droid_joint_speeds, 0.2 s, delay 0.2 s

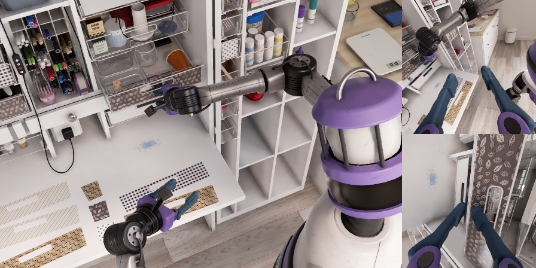R joints 70 50 -76 89 -152 74 6, 663 -410 272, 64 -43 -64, 35 -57 74, 14. L joints 51 19 -44 99 -78 70 -44, 437 -54 385, -22 -90 -37, -97 23 0, 50. Torso joints 310. Camera 128 528 1421, 25 -58 -78, -93 -36 -3

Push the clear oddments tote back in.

[0.04, -0.08, 0.02, -0.41, 0.07, -0.26, -0.22, 0.86, 0.00, 0.00, 0.00, 0.00, 0.00, 0.00, 0.00, 0.50, 0.000]
